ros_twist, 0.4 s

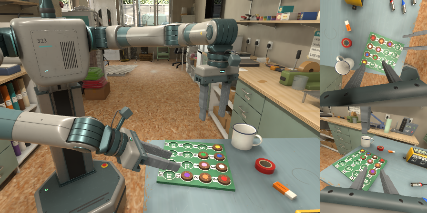R 793 132 89, 24 81 -53, 96 -28 0, 49. L 782 316 186, 0 0 -100, -28 -96 0, 64. Camera 1158 -178 473, -74 55 -40, 59 80 0

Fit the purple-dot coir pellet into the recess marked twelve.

right_twist: {linear: {x: -0.009, y: -0.027, z: 0.017}, angular: {x: 0.00, y: 0.00, z: 0.00}}
right_gripper: {position: 0.049}
left_twist: {linear: {x: 0.000, y: 0.000, z: 0.000}, angular: {x: 0.00, y: 0.00, z: 0.00}}
left_gripper: {position: 0.064}
